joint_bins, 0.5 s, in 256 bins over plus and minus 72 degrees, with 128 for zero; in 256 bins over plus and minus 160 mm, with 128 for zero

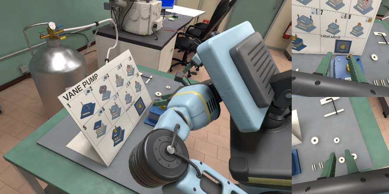R joints 150 85 -81 127 -88 97 47, 439 -406 158, 47 -4 -88, -9 -100 0, 23. L joints 145 6 -84 115 -120 95 97, 478 -78 164, 78 -17 -61, -21 -98 0, 42. Torso joints 284. Base. Camera 373 442 588, 25 -74 -62, -92 -38 9

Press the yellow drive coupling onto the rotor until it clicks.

128 128 128 128 128 128 128 54 123 168 140 145 146 105 87 97 127 128 128 128
